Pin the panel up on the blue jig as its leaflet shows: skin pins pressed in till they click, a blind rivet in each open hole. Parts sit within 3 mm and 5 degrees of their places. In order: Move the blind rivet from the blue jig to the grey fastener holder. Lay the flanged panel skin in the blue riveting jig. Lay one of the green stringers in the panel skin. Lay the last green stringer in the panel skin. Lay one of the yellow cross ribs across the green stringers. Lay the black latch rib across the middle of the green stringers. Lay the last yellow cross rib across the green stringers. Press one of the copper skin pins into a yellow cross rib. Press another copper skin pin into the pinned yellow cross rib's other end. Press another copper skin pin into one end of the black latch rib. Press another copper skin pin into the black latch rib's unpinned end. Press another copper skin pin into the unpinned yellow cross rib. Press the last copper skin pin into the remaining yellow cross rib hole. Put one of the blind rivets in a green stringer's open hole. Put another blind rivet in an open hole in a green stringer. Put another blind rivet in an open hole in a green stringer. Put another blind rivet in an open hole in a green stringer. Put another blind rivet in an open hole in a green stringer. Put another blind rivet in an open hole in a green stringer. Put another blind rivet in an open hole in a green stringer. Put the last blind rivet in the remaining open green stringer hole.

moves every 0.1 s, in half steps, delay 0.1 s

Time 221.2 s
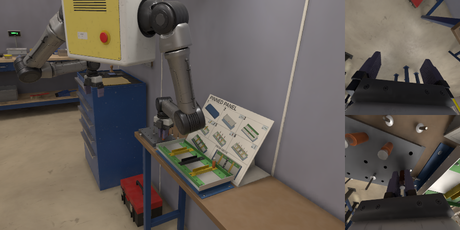C520 R493637553500600500585500448013e519581477 L389597607500600500585500448094e329551551

hold
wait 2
R500490500
R500476498
R503456494
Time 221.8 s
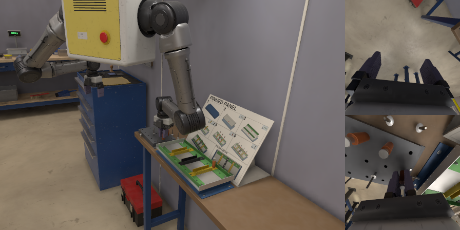C520 R492635553500600500585500448012e519581477 L389597607500600500585500448094e329551551

R507444483e521496486
R516446458
R524458434500500500500
R531474415
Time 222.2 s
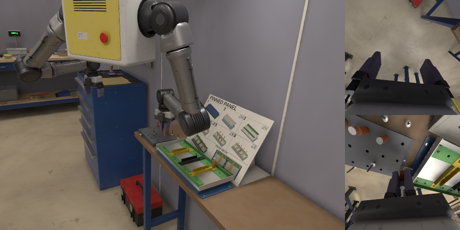C520 R495624547500600501585500448012e523580472 L389597607500600500585500448094e328552551

R534486407
R536494405
R536500405
R536502403
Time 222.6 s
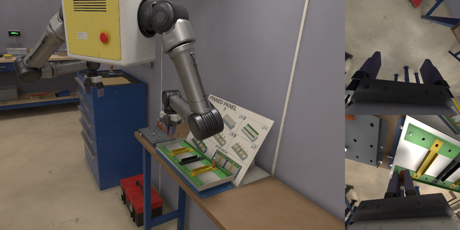C520 R502621527500600501585500448012e531574453 L389597607500600500585500448094e328552551

R536500403
R536500405e547434418
R536502405
R536502405
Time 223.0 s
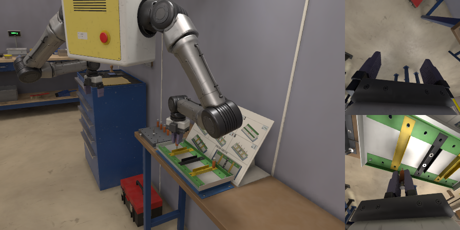C520 R510621506500600500585500448012e540562434 L389597607500600500585500448094e328552551

R534502405
R534506405
R534508407
R533514415
